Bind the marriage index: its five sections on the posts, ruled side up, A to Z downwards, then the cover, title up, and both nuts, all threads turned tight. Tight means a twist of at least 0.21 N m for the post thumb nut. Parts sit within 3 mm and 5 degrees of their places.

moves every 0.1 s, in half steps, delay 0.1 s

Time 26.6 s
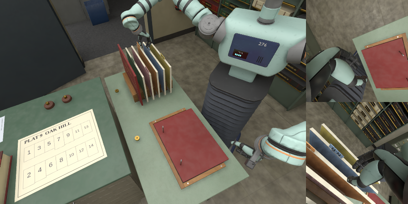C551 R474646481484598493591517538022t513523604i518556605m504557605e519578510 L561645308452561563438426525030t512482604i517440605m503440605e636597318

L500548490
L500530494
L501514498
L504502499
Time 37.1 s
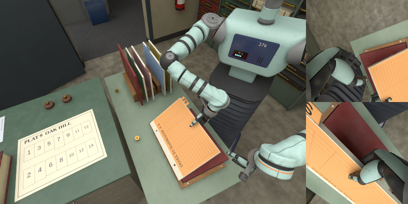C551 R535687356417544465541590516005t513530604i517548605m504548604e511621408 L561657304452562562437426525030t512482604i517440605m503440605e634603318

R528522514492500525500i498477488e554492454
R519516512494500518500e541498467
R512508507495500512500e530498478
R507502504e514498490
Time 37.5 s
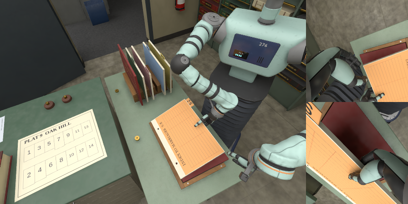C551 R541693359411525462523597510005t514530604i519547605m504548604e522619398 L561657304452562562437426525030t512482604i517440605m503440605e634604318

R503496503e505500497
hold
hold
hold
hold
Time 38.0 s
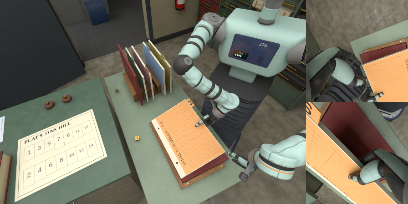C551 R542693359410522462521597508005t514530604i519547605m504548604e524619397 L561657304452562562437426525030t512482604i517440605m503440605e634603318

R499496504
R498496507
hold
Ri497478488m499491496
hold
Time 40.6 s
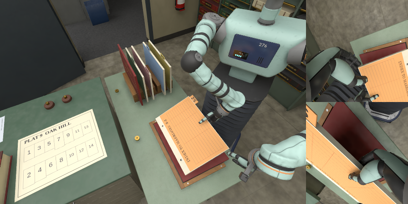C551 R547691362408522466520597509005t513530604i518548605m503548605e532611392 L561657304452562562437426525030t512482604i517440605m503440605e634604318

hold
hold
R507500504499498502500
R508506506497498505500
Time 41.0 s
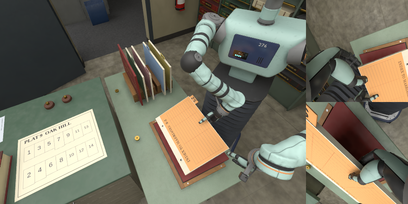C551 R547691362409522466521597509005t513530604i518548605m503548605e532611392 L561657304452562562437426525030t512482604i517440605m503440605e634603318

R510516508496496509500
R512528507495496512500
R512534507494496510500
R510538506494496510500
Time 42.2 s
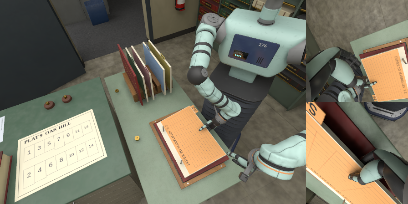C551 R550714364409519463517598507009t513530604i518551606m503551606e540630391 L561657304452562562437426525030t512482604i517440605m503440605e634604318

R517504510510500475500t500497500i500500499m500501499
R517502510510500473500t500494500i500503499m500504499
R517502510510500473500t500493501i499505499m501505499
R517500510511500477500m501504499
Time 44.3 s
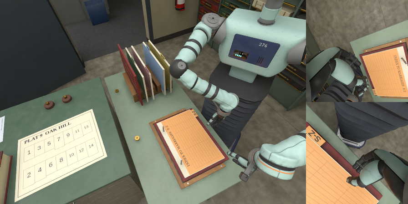C551 R564707370435571473565571527023t513522605i517557605m503557605e520628402 L561657304452562562437426525030t512482604i517440605m503440605e634604318

R463458540502500493500
R450448549504500491500
R444440555504500491500e436446565
R442436558504500491500
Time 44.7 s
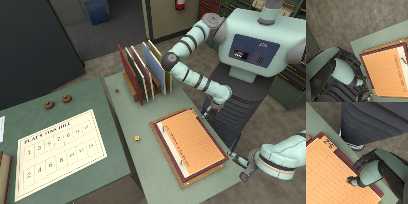C551 R556699378439575474569566529023t513522605i517557605m503557605e509622411 L561657304452562562437426525030t512482604i517440605m503440605e634604318

R443436560506500490500
R445438559506500490500
R444438557506502490500
R442436558506502490500
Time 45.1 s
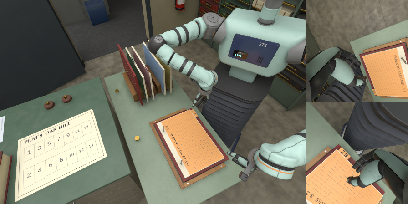C551 R543685391445580476574560531023t513522605i517557605m503557605e496609430 L561657305452562562437426525030t512482604i517440605m503440605e634604318

R444436557506500490500
R444436557506500490500
R444436557506500490500
R444436555506500490500
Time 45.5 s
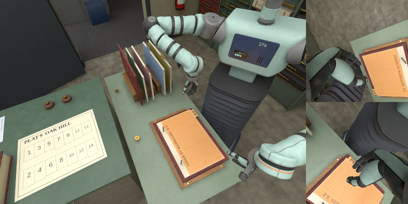C551 R530672403452585479579552533023t513522605i517557605m503557605e491598455 L561657305452562562437426525030t512482604i517440605m503440605e634604318

R444438557506500490500
R444436557506500490500
R444436557506500490500
R445442559506502490500
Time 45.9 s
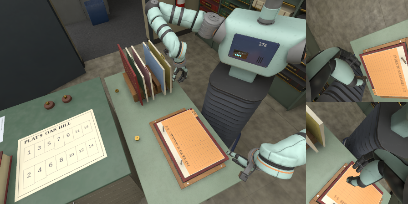C551 R518658416459589481582545535023t513522605i517557605m503557605e495590479 L561656305452562562437426525030t512482604i517440605m503440605e634604318

R448450564508502490500
R454462573506500492500
R458474580506500492500
R462484588506500490500
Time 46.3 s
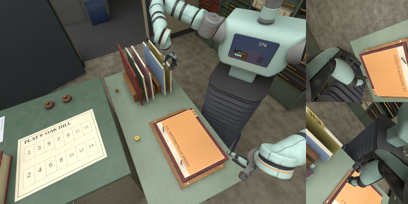C551 R506648431467593485586537536023t513522605i517557605m503557605e504587497 L561657305452562562437426525030t512482604i517440605m503440605e634604318

R465492591506500490500
R465494593506500492500
R466494595506500492500e541506541
R466496595508500490500
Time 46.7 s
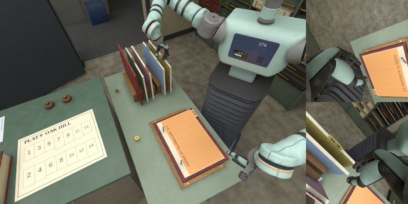C551 R498646451474596487588529537023t513522605i517557605m503557605e515587511 L561656305452562562437426525030t512482604i517440605m503440605e634604318

R466496595508500490500
R469496590506502492500
R472496585505500495500
R475496574505500497500
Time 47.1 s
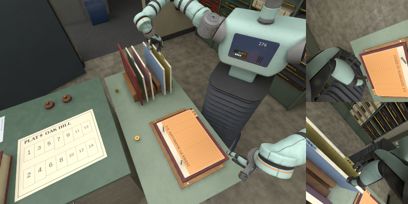C551 R490646471482598491590521538023t513522605i517557605m503557605e524586518 L561657305452562562437426525030t512482604i517440605m503440605e633604318

R481496558
R487496538502500500500
R494496524
hold
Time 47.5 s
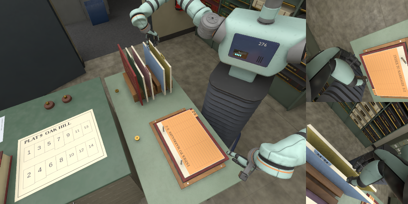C551 R485646484484598492591518538023t513522605i517557605m503557605e527584520 L561656305452562562437426525030t512482604i517440605m503440605e633604318

R501498504
hold
hold
R504496499
hold
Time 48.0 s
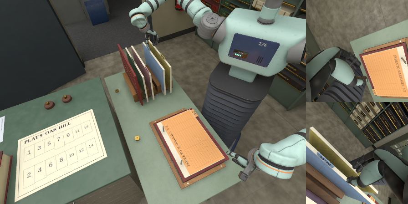C551 R485646486484598493591518538023t513522605i517557605m503557605e528583520 L561657305452562562437426525030t512482604i517440605m503440605e633604318

R504496499
R505496497
hold
hold
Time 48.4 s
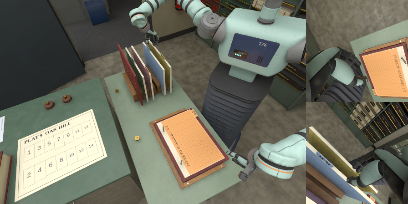C551 R485646485484598493591518538023t513522605i517557605m503557605e528583520 L561656305452562562437426525030t512482604i517440605m503440605e633604318

R502506500501500498500
R502518500503500495500
R502532501504500491500e474512488
R500546502505500486500e467516483
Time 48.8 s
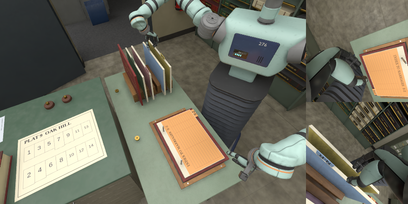C551 R485649485487599494591514539023t513522605i517557605m503557605e526584519 L561656305452562562437426525030t512482604i517440605m503440605e633604318

R500556500507500486500
R502562500507500486500
R502562500504500491500
R502556501503500495500
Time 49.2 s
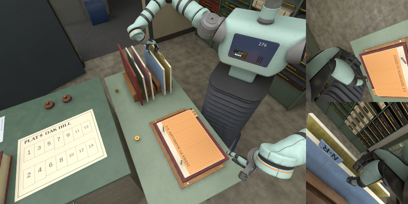C551 R485663485498600499592502539023t513522605i517557605m503557605e518587514 L560657305452562562437426525030t512482604i517440605m503440605e633604318

R505544503
R504534501
R504522501
R504510501
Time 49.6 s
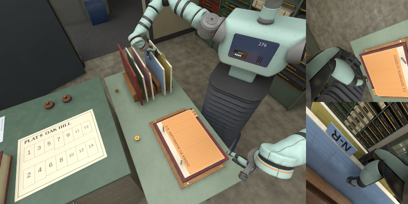C551 R485673485500600500592500539023t513522605i517557605m503556605e513589509 L561656305452562562437426525030t512482604i517440605m503440605e634604318

R504502501
hold
hold
Rt500504500i500499501m500498501
Rt500506500i500496501m500496501
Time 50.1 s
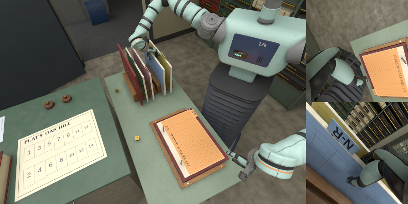C551 R485674485500600500592500539023t513522605i517557605m503556605e512589509 L561657305452562562437426525030t512482604i517440605m503440605e634604318

Rm500495500
Rt500506500i501493500m500494500
Rt500506500i501493500m500494500
Rt500506500i500493500m500495500
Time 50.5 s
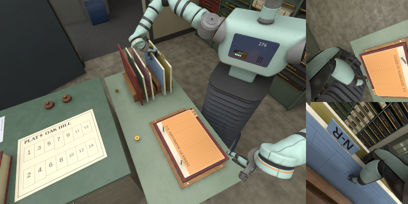C551 R485674485500600500592500539011t513528605i518552606m503550606e512589509 L561656305452562562437426525030t512482604i517440605m503440605e634604318

Rt500501499i500493499m500499499
Rt500509497i499494498m501496498
Rt502522491i499487494m501493496
Rt504533483i498481490m501489495
Rt504534482i498479489
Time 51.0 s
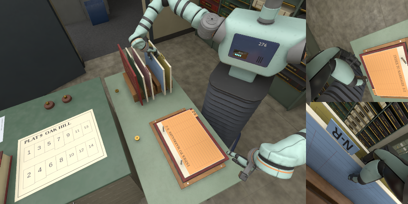C551 R485674485500600500592500539006t513530605i518548606m504548605e512589509 L561657305452562562437426525030t512482604i517440605m503440605e634604318

R502492500m500488494
R502484500
R504468499
R506452499
R509436496
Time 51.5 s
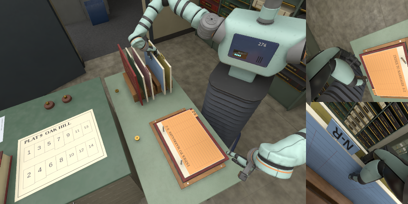C551 R485672485500600500592500539005t513530605i519548606m503548605e513588510 L560657305452562562437426525030t512482604i517440605m503440605e634604318

R508424492
R512422481
R515418469e508498506
R521432453
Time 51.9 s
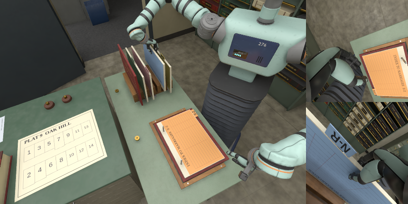C551 R486657483499600500592501539005t513530605i519547606m502548605e518586513 L561656305452562562437426525030t512482604i517440605m503440605e634604318

R530456437
R532472430
R531480433
R526486448
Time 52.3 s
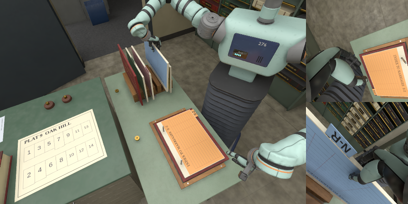C551 R492647470499600500592501539005t513530605i519547606m502548605e516586512 L561657305452562562437426525030t512482604i517440605m503440605e634604318

R519490469
R511492485
hold
hold
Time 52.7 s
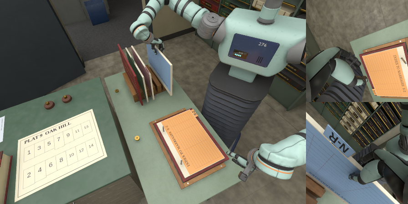C551 R495646462500600500592500539005t513530605i519547606m502548605e513587509 L560657305452562562437426525030t512482604i517440605m503440605e634604318

hold
R509492487
R516492473
R524490455t506533482i497479489
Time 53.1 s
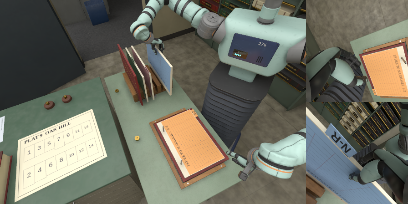C551 R495646461500600500592500539005t513530605i519547606m502548605e513587509 L560656305452562562437426525030t512482604i517440605m503440605e634604318

R530490437
R536490421
R542488411
R545488406
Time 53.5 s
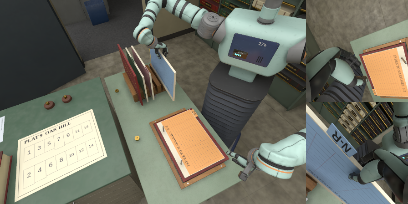C551 R501646448499600500592500539005t513530605i518548606m502548605e506588502 L561657305452562562437426525030t512482604i517440605m503440605e634604318

R544488405
R544488405e463500418
R542488405
R543488407
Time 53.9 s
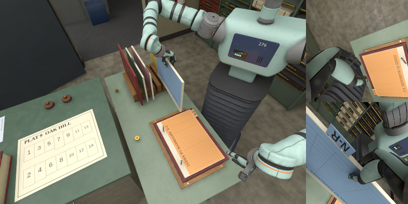C551 R510645427500600501592500539005t514530605i518548606m502547605e497589485 L560657305452562562437426525030t512482604i517440605m503440605e634604318

R545488406
R540490405496500501500
R532490405495500503500
R522494408492500510500
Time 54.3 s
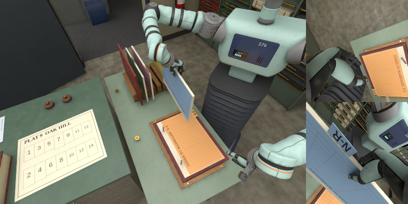C551 R519644406499600500592501539005t514530605i518548606m502547605e493590465 L560657305452562562437426525030t512482604i517440605m503440605e634604318

R510498409489500515500
R498500410486502520500
R489504412485502524500
R485506413486500526500e519494427
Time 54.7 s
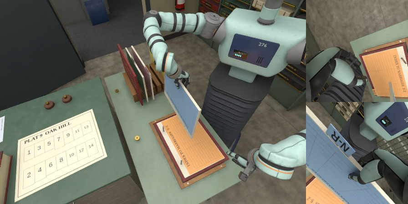C551 R520645385489599495591512539005t514530605i518548606m502547605e493591446 L561657305452562562437426525030t512482604i517440605m503440605e634603318

R485504413484500527500e523492428
R484504411484500527500t503533482i498478488m502490495e526498430
R485504413484500527500e529498433
R485504423485500524500
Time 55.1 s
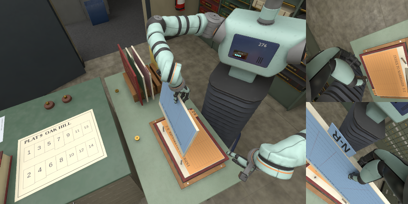C551 R516648364471595485587532537005t514530605i518548606m503547605e498591431 L561657305452562562437426525030t512482604i517440605m503440605e634603318

R488502437487500522500
R493498456490500517500
R496496474493500512500
R497494488
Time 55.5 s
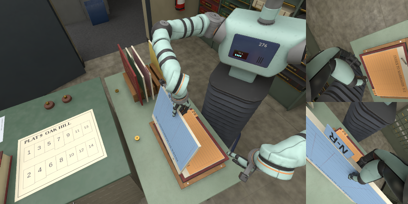C551 R513650350458588478582547533005t514530605i518547605m505547605e504591420 L561657304452562562437426525030t512482604i517440605m503440605e634603318

hold
hold
hold
R503494503499500502500
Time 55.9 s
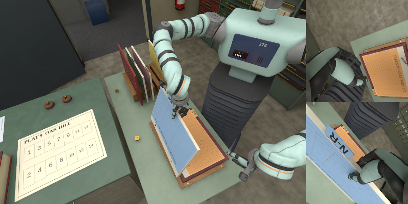C551 R512650348456587477581549533005t514530605i518547605m505547605e504591419 L561657305452562562437426525030t512482604i517440605m503440605e634603318

hold
R505500503499500502500
R505510503
R505522503
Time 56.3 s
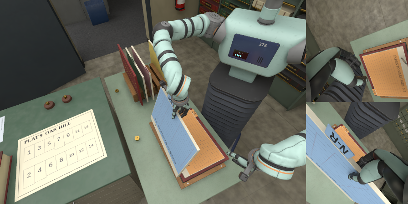C551 R512650348456586476580550533005t514530605i518547605m505547605e504591419 L561657304452562562437426525030t512482604i517440605m503440605e634603318

R505534505500500502500
R510542506501500504500
R514544507499500504500
R521540511498502507500
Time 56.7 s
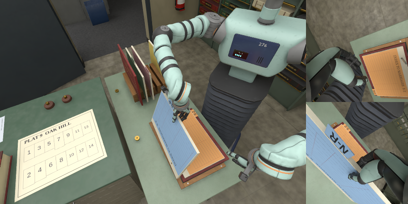C551 R513659348455586477580550533005t514530605i518547605m505547605e504596418 L561657304452562562437426525030t512482604i517440605m503440605e634603318

R529534516496502509500
R537526518495500512500
R542522519493498514500
R544522518494498516500
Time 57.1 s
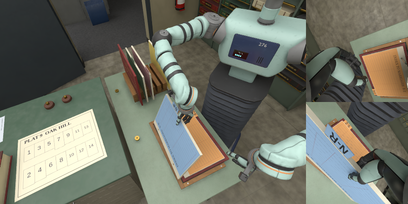C551 R518668350450583476577556531005t514530605i518547605m505547605e503600418 L561657304452562562437426525030t512482604i517440605m503440605e634603318

R542524519494500518500
R542526519491500521500i498479490
R542526519490500525500
R540528519489500530500
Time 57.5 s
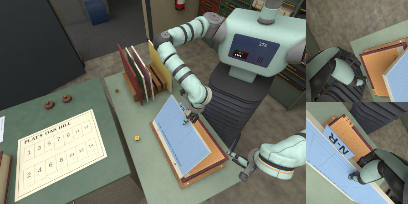C551 R526675354439574471568568528005t513530605i518547605m505548605e504601416 L561657304452562562437426525030t512482604i517440605m503440605e634603318

R540532519487500530500
R542534519487500532500
R541532517487500532500
R539532517487500532500
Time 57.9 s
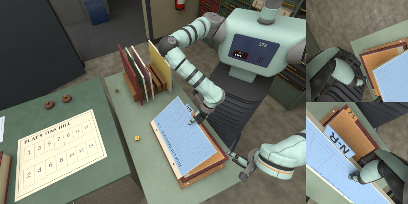C551 R534682357424555465551584521005t513530605i518547606m505548605e511603408 L561657305452562562437426525030t512482604i517440605m503440605e634603318

R540532519487500532500
R535528518489500530500
R531524515490500525500e562514458
R521516511492500518500e552508469
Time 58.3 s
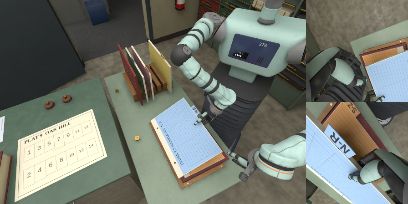C551 R541690360414532460530595512005t513530605i518548606m505548605e523607397 L561657304452562562437426525030t512482604i517440605m503440605e634603318

R514508507495500512500e540500478
Re520498489
R501498506500502502500
Rt505533482i498479489
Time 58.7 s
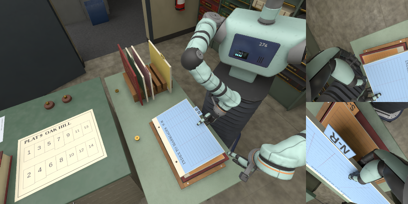C551 R545693361412522459521598508005t513530605i518548606m505548605e532608392 L561657304452562562437426525030t512482604i517440605m503440605e634604318

hold
hold
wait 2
R500496506
hold
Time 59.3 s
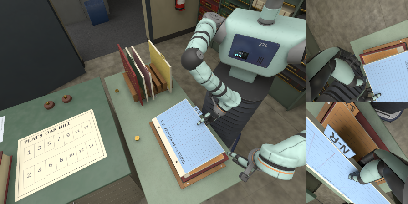C551 R544693361411522460521598508005t513530605i518547605m505548605e532608392 L561657304452562562437426525030t512482604i517440605m503440605e634604318

R500496506
hold
hold
R503496503
R507494504
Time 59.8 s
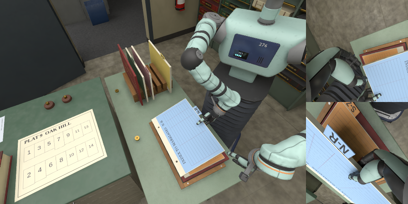C551 R544693362411522460520598508005t513530605i518548605m505548605e532608392 L561657304452562562437426525030t512482604i517440605m503440605e634604318

R514492505500498500500
R520490507
R523488509
R521488509498500500500
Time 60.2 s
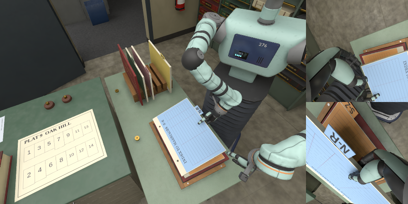C551 R546692362412522459521597509005t513530605i518548605m505548605e533607391 L561657304452562562437426525030t512482604i517440605m503440605e634604318

R516492508
R512494507
R507494504
hold
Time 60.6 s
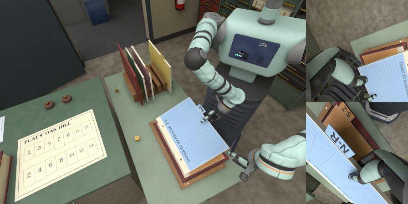C551 R550691363412522459521598508005t513530605i518548606m505548605e535607390 L561657304452562562437426525030t512482604i517440605m503440605e634604318

hold
hold
R507500504499500502500
R510506506497500505500
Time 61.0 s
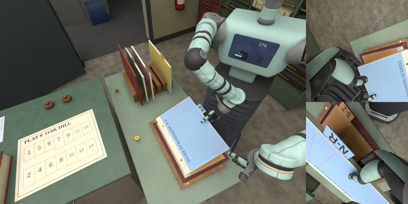C551 R550691363412522459521597508005t513530605i518548606m505548605e535607390 L561657304452562562437426525030t512482604i517440605m503440605e634603318

R510516506496500509500t506533481
R512528507495500512500
R512536507495502512500
R510540506496502509500
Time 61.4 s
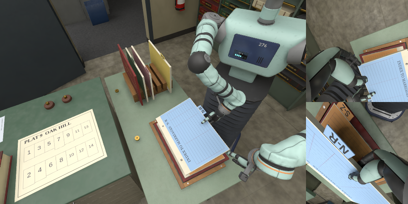C551 R551695364411516458515599506005t514531605i518548606m505548605e540612388 L561657304452562562437426525030t512482604i517440605m503440605e634603318

R507542504497500505500
R503542503
R501538504501500496500
R501534506504500491500t505525488i499483492m499489495
